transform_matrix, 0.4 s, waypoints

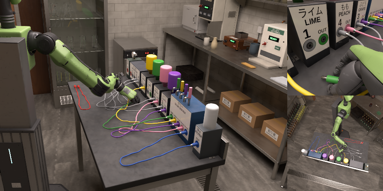R 365 -625 15, 40 -37 -84, -68 -73 0, 15, tips 15 26 124, 15 68 125, 7 44 75, -10 40 66. Base. Camera -1319 -586 845, 90 -5 -42, -4 -100 4
matrix: 0.613 -0.679 0.405 0.365 -0.568 -0.734 -0.371 -0.625 0.549 -0.003 -0.836 0.015; gripper: 0.015; thumb: 0.015 0.026 0.124; index: 0.015 0.068 0.125; middle: 0.007 0.044 0.075; ring: -0.010 0.040 0.066
base: 0.000 0.000 0.000

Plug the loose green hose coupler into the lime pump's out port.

matrix: 0.613 -0.678 0.406 0.365 -0.568 -0.735 -0.370 -0.625 0.549 -0.004 -0.836 0.013; gripper: 0.008; thumb: 0.015 0.031 0.124; index: 0.015 0.064 0.125; middle: 0.006 0.044 0.075; ring: -0.010 0.041 0.066
